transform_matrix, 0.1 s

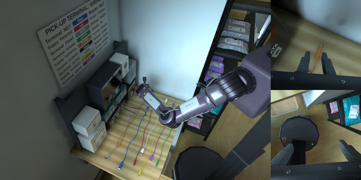R 263 -20 109, 2 -17 -99, 35 -92 16, 110. L 592 290 69, 48 -33 -81, -56 -83 0, 27. Base. Camera -182 835 1110, 59 -35 -73, -51 -86 0
right matrix: 0.935 0.353 0.021 0.263 0.352 -0.921 -0.166 -0.020 -0.039 0.163 -0.986 0.109; gripper: 0.110
left matrix: 0.669 -0.564 0.483 0.592 -0.458 -0.826 -0.330 0.290 0.585 0.000 -0.811 0.069; gripper: 0.027
base: 0.000 0.000 0.000

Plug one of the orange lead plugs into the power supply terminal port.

right matrix: 0.935 0.353 0.021 0.263 0.352 -0.921 -0.166 -0.020 -0.040 0.162 -0.986 0.109
left matrix: 0.631 -0.633 0.448 0.603 -0.518 -0.774 -0.364 0.271 0.578 -0.002 -0.816 0.049
